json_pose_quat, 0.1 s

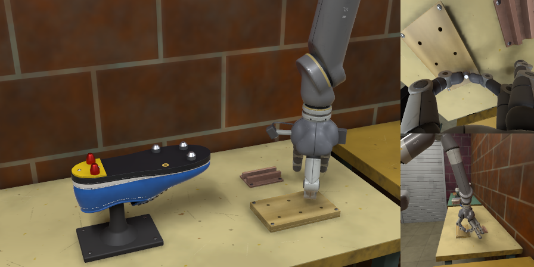R 503 -78 32, 0 0 -100, 62 -79 0, 10, tips 0 -19 158, 30 108 170, 0 14 160, -30 111 168. Base. Camera -113 767 626, 70 -59 -41, -65 -76 -1
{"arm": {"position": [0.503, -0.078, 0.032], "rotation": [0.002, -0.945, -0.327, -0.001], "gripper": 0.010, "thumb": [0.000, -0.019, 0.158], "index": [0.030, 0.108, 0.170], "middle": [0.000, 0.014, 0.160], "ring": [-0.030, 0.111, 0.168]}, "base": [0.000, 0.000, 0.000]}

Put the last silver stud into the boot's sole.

{"arm": {"position": [0.503, -0.078, 0.052], "rotation": [0.002, -0.909, -0.418, -0.001], "gripper": 0.000, "thumb": [0.000, -0.012, 0.155], "index": [0.030, 0.106, 0.171], "middle": [0.000, 0.003, 0.155], "ring": [-0.030, 0.103, 0.173]}}
